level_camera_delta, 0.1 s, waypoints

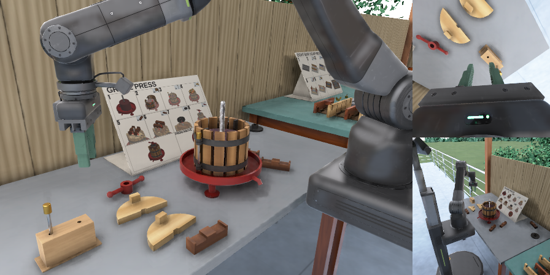R -234 243 551, 0 100 0, 8 0 -100, 34. Base. Camera 440, 1 34 94, 100 -2 0

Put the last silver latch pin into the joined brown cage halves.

R457522455500444500500 B500501500
